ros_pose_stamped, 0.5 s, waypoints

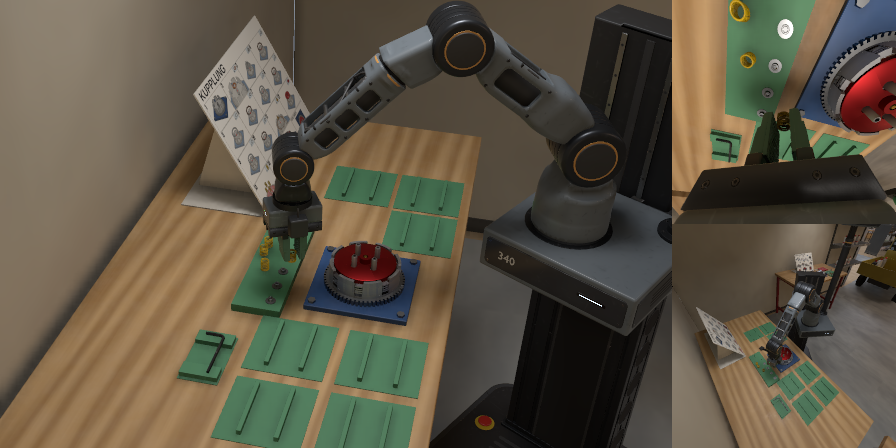R 432 -343 99, 0 0 -100, -86 51 0, 17. Base. Camera 1421 600 1088, -63 -54 -56, -67 74 4
pose: {position: {x: 0.4316, y: -0.3425, z: 0.0986}, orientation: {x: -0.493, y: 0.870, z: 0.002, w: 0.001}}
gripper: {position: 0.0165}
base: {forward: 0.0000, left: 0.0000, turn_left: 0.000}

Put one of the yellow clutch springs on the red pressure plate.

pose: {position: {x: 0.3533, y: -0.2704, z: 0.1291}, orientation: {x: -0.270, y: 0.963, z: 0.003, w: -0.001}}
gripper: {position: 0.0137}
base: {forward: -0.0001, left: 0.0000, turn_left: 0.000}
